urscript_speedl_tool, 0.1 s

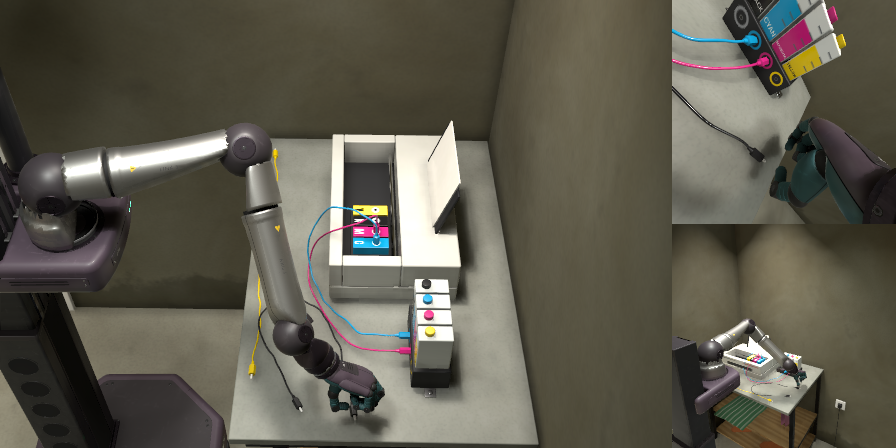R 40 1402 809, 4 94 -34, 99 0 13, 15, tips 18 26 106, 17 68 107, 7 44 74, -10 40 66, -22 39 60. Base. Camera 1448, 0 73 69, 100 0 0

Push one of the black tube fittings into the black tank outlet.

speedl(in_tool([0.026, 0.003, 0.031, -0.04, -0.36, 0.02]), a=5)
rq_move(216)
set_thumb([0.000, 0.000, 0.000])
set_index([0.000, 0.000, 0.000])
set_middle([0.000, 0.000, 0.000])
set_ring([0.000, 0.000, 0.000])
set_little([0.000, 0.000, 0.000])
set_base([0.000, 0.000, 0.00])
